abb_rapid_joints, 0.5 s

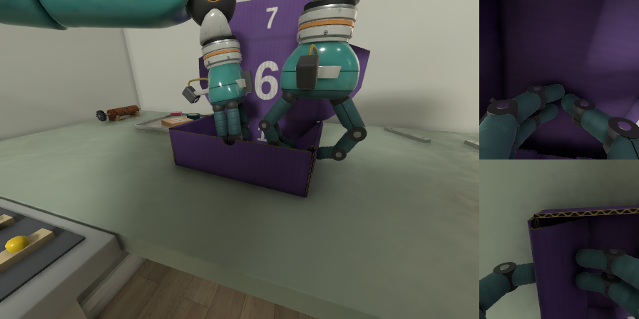R joints 115 43 -85 103 93 -80 7, 455 -17 840, 0 0 -100, 22 98 0, 29, tips 0 -24 128, 12 23 130, -12 22 129. L joints 93 55 -64 102 89 -81 -118, 493 89 822, -4 -20 -98, 100 -8 -2, 0, tips 0 11 146, 12 -3 146, -12 -8 147. Torso joints 395. Base. Head 13 25. Camera 186 21 953, 88 20 -42, 23 -97 0
T_ROB_R: MoveAbsJ [114.8,43.2,-84.8,103.4,93.1,-79.6,7.2], vmax, fine, tool0;
T_ROB_R: g_MoveTo 29.4;
T_ROB_R: Set_thumb [0.0,-23.9,128.1];
T_ROB_R: Set_index [11.5,22.8,129.7];
T_ROB_R: Set_middle [-11.5,22.4,129.2];
T_ROB_L: MoveAbsJ [93.3,55.3,-64.3,102.5,89.3,-81.1,-118.3], vmax, fine, tool0;
T_ROB_L: g_MoveTo 0.0;
T_ROB_L: Set_thumb [0.0,11.1,146.3];
T_ROB_L: Set_index [11.5,-3.0,145.8];
T_ROB_L: Set_middle [-11.5,-8.3,146.6];
Set_torso [394.8];
Set_base [0.0,0.0,0.0];
Set_head [13.1,25.0];

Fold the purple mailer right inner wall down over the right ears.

T_ROB_R: MoveAbsJ [114.5,43.6,-84.9,103.5,92.9,-79.5,6.8], vmax, fine, tool0;
T_ROB_R: g_MoveTo 3.4;
T_ROB_R: Set_thumb [0.0,-14.3,126.5];
T_ROB_R: Set_index [11.5,13.6,127.7];
T_ROB_R: Set_middle [-11.5,13.5,127.6];
T_ROB_L: MoveAbsJ [92.7,55.1,-64.6,102.0,89.1,-80.6,-118.8], vmax, fine, tool0;
T_ROB_L: g_MoveTo 7.6;
T_ROB_L: Set_thumb [0.0,14.5,148.5];
T_ROB_L: Set_index [11.5,-10.7,149.5];
T_ROB_L: Set_middle [-11.5,-8.5,146.3];
Set_base [0.0,-0.1,0.0];
